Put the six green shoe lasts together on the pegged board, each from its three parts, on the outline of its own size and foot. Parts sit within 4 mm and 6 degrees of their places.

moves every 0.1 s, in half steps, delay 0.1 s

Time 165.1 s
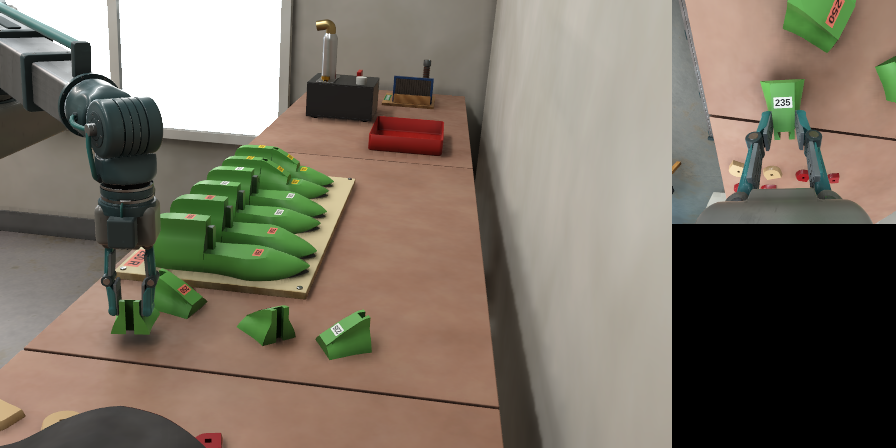C519 R444600473500600500600500505028e428542493

R519416594500528500500
R522434613502536499500
R524450626502542499500
R526464629502546499500
R526476629500548500500
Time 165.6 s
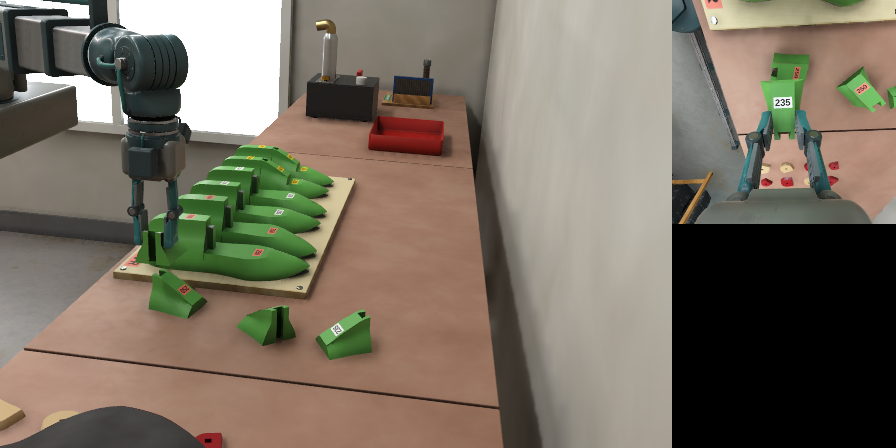C519 R448587493500600500599500483028e430531509

R526484625500548500500
R525488623502548499500
R524490621502548499500
R524490618502548499500
R524492617500548500500
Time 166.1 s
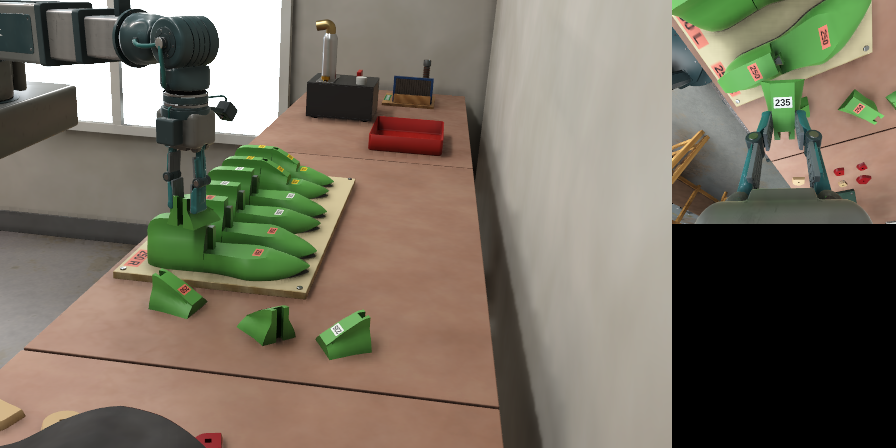C519 R453584519500600499587500451028e433528532

R523492615502548499500
R523492615502548499500
R523490615502548499500
R523490615502548499500
R523490615500548500500
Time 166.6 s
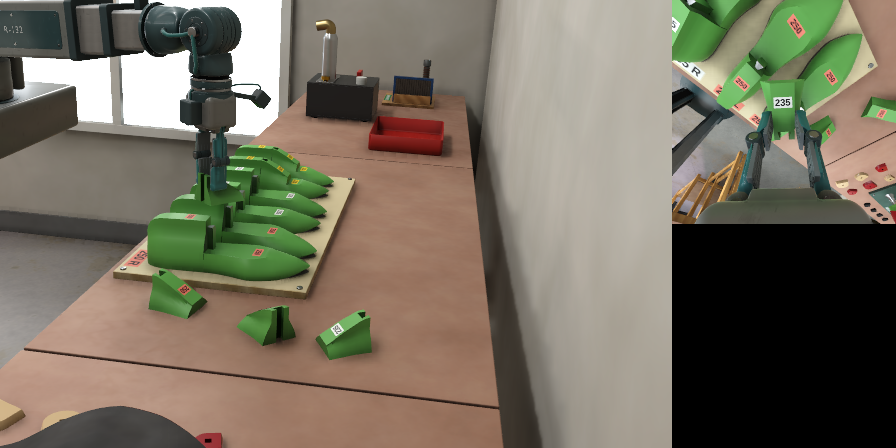C519 R459582546500600499562499422028e436527557

R524492617502548499500
R524492618503548501500
R525492620503548501500
R524492621502548499500
R526492625500550500500
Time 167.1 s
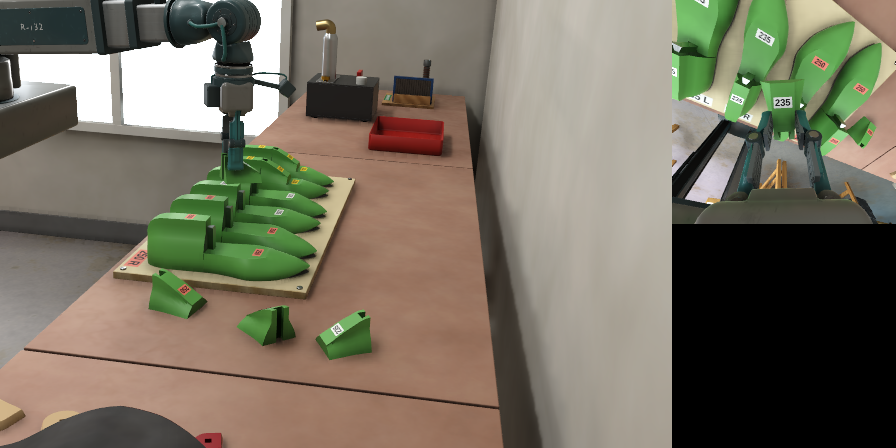C519 R464580571500600500532500405028e440525577

R525494627500550500500
R527498631502548499500
R527502631502546499500
R525510623502540499500
R522516609502534499500
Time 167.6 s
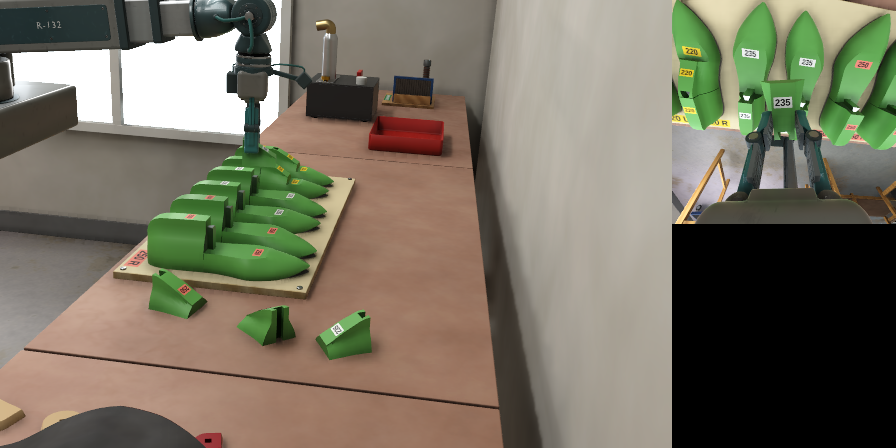C519 R469579595500600499502499400028e443525595

R517526579502524499500
R511530551502516499500
R504528525
R501522511
R499514503
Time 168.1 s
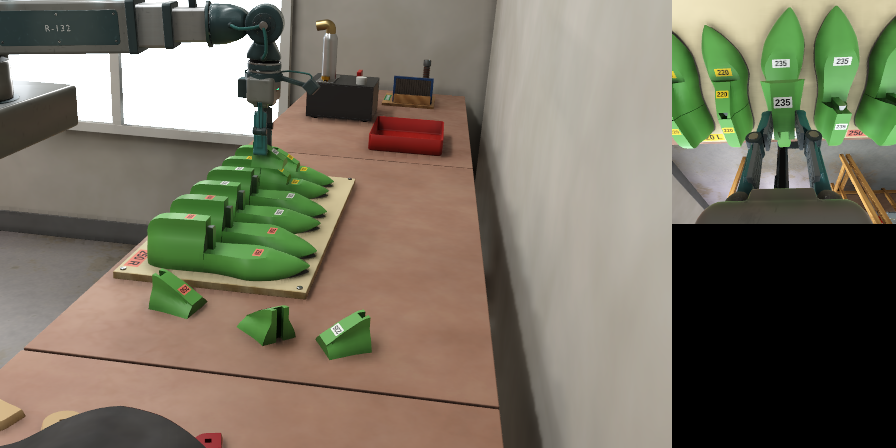C519 R472585608500600500487500401028e446529608

R500508500
hold
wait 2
R498508501
R498518501
R498524501
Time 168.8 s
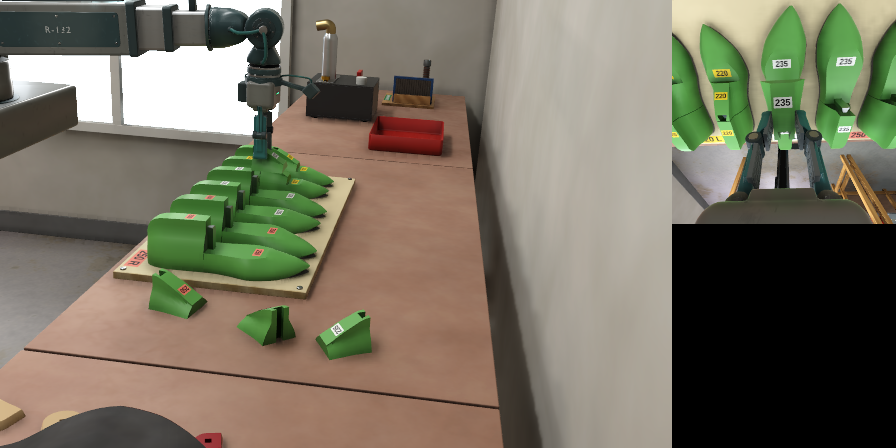C519 R471586608500600500487500401028e446531608

R498524501
R498520501
R498518501
R500518500
R502518499
